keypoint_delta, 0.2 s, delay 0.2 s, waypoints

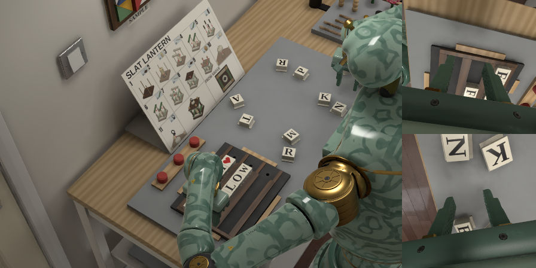R 392 1384 1355, 0 100 0, -89 0 45, 44. L -54 1336 846, 0 100 1, -81 0 59, 44. Base. Camera 1457, -4 76 64, 100 5 0

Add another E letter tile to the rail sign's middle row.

R562510555501501502500501499 L500500500496500502503500498 B500500500
